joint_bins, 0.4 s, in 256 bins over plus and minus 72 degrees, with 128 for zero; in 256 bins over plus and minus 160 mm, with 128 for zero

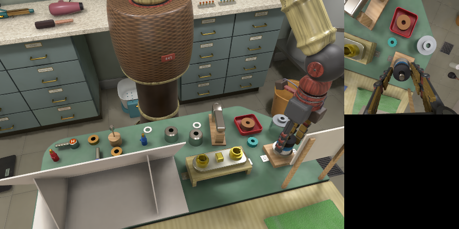R joints -13 52 24 59 0 45 0, 746 163 79, 0 0 -100, -23 97 0, 55. Torso joints 402. Base. Camera 1041 -315 682, -65 25 -72, 39 92 -3

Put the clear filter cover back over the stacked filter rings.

128 124 127 130 128 131 128 142 128 128 128 128
